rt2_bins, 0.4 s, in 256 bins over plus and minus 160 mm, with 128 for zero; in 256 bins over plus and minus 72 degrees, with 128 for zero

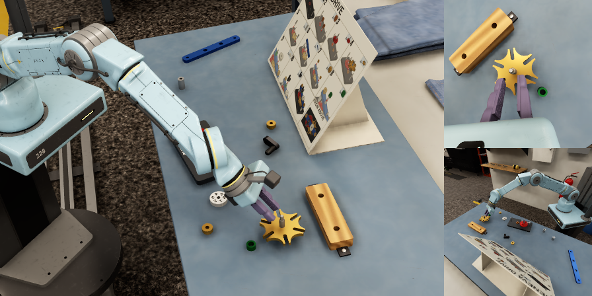R 857 -10 70, 62 16 -77, 25 -97 0, 21. Camera 1344 -786 1064, -46 60 -66, 83 56 -7

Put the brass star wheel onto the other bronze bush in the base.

0 142 133 111 128 128 128 179
